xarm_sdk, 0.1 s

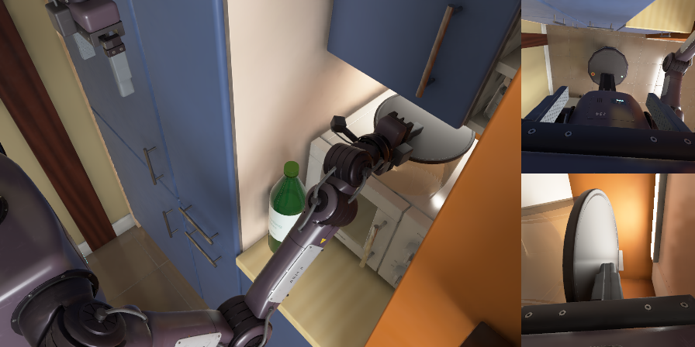R 760 -272 427, 98 -3 -19, 19 -1 98, 0. L 298 27 635, 0 0 -100, 0 -100 0, 110. Camera 117 -536 1040, 42 48 -77, 75 -66 0
right.set_servo_cartesian([760.1, -272.0, 426.9, 101.1, -0.2, 88.1])
right.set_gripper_position(0)
left.set_servo_cartesian([298.4, 26.6, 635.4, 180.0, -0.2, 0.0])
left.set_gripper_position(850)

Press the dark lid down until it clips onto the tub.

right.set_servo_cartesian([773.2, -273.3, 391.2, 105.6, 0.0, 88.1])
left.set_servo_cartesian([296.7, 27.0, 634.5, 179.9, -0.3, 0.0])
